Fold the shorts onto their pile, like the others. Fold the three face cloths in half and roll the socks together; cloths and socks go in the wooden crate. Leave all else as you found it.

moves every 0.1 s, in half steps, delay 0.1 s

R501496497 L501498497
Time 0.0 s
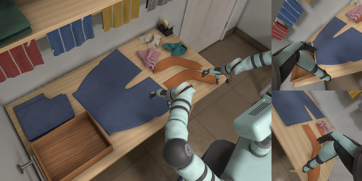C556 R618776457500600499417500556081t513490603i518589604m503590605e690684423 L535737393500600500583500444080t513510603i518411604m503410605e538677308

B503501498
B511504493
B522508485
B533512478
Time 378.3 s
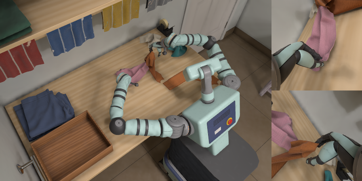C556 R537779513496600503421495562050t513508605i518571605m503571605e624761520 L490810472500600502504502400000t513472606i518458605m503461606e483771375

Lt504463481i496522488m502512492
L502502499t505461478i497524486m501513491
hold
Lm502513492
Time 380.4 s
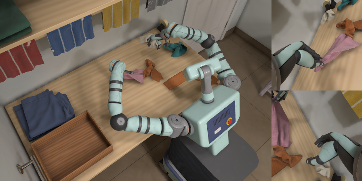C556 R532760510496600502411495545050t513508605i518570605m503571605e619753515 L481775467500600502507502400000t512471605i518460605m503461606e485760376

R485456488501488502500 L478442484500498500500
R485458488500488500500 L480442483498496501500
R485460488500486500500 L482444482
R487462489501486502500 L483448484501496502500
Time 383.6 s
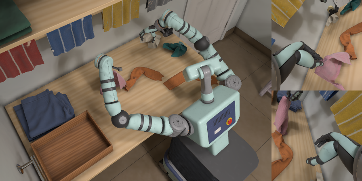C556 R522742504495600501402495519050t513508605i518570605m503571605e605744501 L468753453500600502502502400000t512471605i518460605m503461606e487754376

R507516501 L506536468500520500500
R508518503 L507540465500518500500
R508520503 L507542462500512500500
R508522503 L511542460499508498500
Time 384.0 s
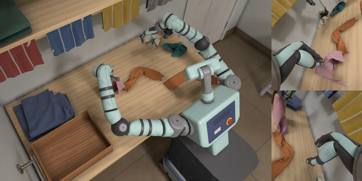C556 R523746504495600501402494519050t513508605i518570605m503571605e607747505 L469762446499600502487502401000t512470605i518460605m503461606e488757366

R509522504 L512542458499506498500
R509524504 L512544458500506500500
R509526504 L512546458500506500500
R511528503 L513546455499508498500
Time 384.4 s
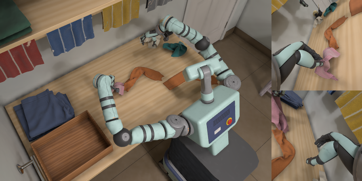C556 R524752505495600501402494519050t513508605i518570605m503571605e609751509 L470773437499600502482502402000t512470605i518460605m503461606e491759353

R511526503 L513546455499508498500
R509526504 L515544456500506500500
R509526504 L514544454500504500500
R509524504 L515544456500504500500
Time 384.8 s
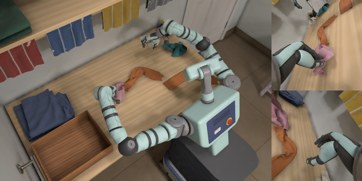C556 R525759506495600501402495519050t513508605i518570605m503571605e612756512 L473784427500600502477502403000t512470605i518460605m503461606e498757341

R508524503 L516542458
R508524503 L515542460
R509524504 L515540460
R509522504 L515536460
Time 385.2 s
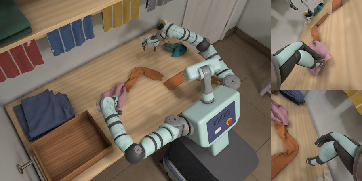C556 R526765507495600501402495519050t513508605i518570605m503571605e614760515 L476795418500600503475502403000t512470605i518460605m503461606e506755333

R508520503 L516532462
R508518503 L515528465
R506516503 L514524466498498501500
R506514503 L514520466498496501500e518504482
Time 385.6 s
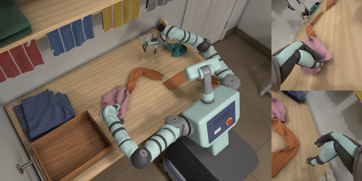C556 R528770508495600501402495519050t513508605i518570605m503571605e616764517 L479803409500600503475502403000t512470605i518460605m503461606e513754327

R508514503 L515516468499496498500e515512481
R508512503 L513512473499496498500e512514485
L508506485e503510494
hold
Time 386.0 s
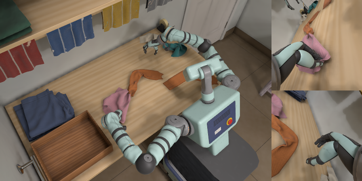C556 R528774509495600501402494519050t513508605i518570605m503571605e618766519 L481807402500600502478502402000t512470605i518460605m503461606e518756322

hold
R504498498
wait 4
R502496499
hold
hold
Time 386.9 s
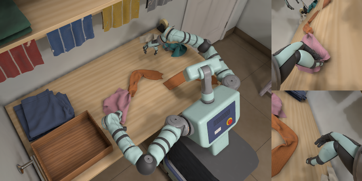C556 R528774509495600501402495519050t513508605i518570605m503571605e618766519 L481808402500600502478502402000t512470605i518460605m503461606e518756322

R503496501
L504496500 B500501500
L508496503 B500503500
L510496506 B500505500
L513496507 B500507500
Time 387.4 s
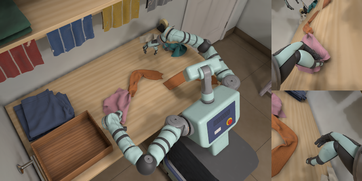C556 R528774509495600501402495519050t513508605i518570605m503571605e617766518 L482808402500600502478502402000t512470605i518460605m503461606e518756321

L516496510 B500509499
L517496511 B500510499
L520498512 B500512500
L524498515 B500513500
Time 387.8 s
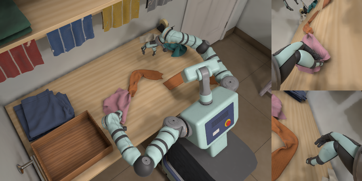C556 R525774506495600501402495519050t513508605i518570605m503571605e614766516 L481808402500600502478502402000t512470605i518460605m503461606e515756319

L524496515 B500514499
L526496516 B500515499
L527496517 B500515500
L525496518 B500515500
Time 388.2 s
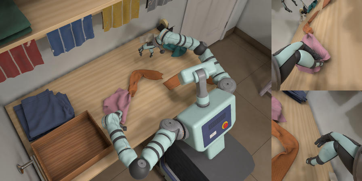C556 R520774503495600501402495519050t513508605i518570605m503571605e610766512 L481808402500600501478501402000t512470605i518460605m503461606e510755316

L527496517 B500516499
L526496516 B500516499
L524496515 B500514499
L524496515 B500513500
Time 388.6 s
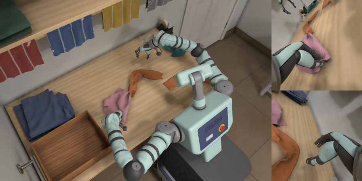C556 R515774499495600501402495519050t513508605i518570605m503571605e604766508 L481808402500600501478501402000t512470605i518460605m503461606e503754313

L524496517 B499513500
L520496512 B499512499
L516496510500498500500 B500510499
L515496508 B500508500
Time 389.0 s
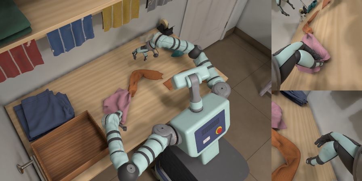C556 R511774495495600501402495519050t513508605i518570605m503571605e600766504 L481808402500600501478501402000t512470605i518460605m503461606e498754310

L513498507 B500506500
L509496504 B500504500
L505496502
L504496500
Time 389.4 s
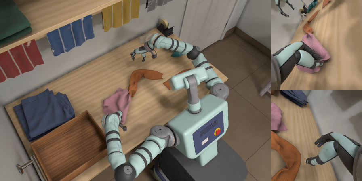C556 R509774494495600501402495519050t513508605i518570605m503571605e598766503 L481808402500600501479501402000t512470605i518460605m503461606e495753309

hold
hold
hold
R504496491502496499500t500501500i500497500m500497500 L497484508500496500500
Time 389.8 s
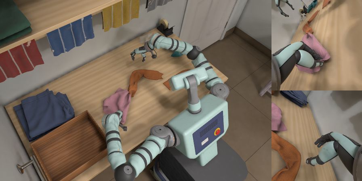C556 R509774494495600501402495519050t513508605i518570605m503571605e598766503 L481808402500600501479501402000t512470605i518460605m503461606e495753309

R507496483504492500500t500502500i500498500m500499500 L496468518500492500500
R509498479506490499500t501513498i499491499m500495499 L494460523500492500500
R511498478507490496500t500502500i500499500m500498500 L492458527500490500500
R509498475507488496500t500509499i500494500m500495500 L491454530502488499500
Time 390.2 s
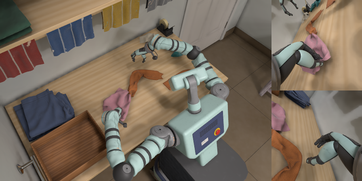C556 R509774491495600504401495514044t513512605i518567605m503569605e598766503 L480802405500600501483501401000t512470605i518460605m503461606e493752312

R510498472508486498500t499496500i500503500m500501500 L491450530503488501500
R512496471508488498500i500503500m500501500 L491446534501484502500
R513496473508488498500 L491444539500480500500
R514498475508488498500 L490444541500476500500
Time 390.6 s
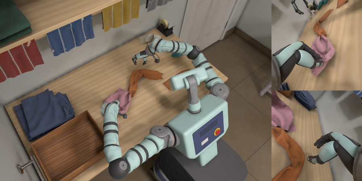C556 R511775485497599510400496505040t513514604i518566605m503567605e598765502 L477792412500600501494501400000t512470605i518460605m503461606e487752317

R515500472509488500500 L488440542501474502500
R515500472511488499500 L489438544503474501500
R515500472510490497500 L492438545502474499500
R515500472508490498500 L492440545500472500500
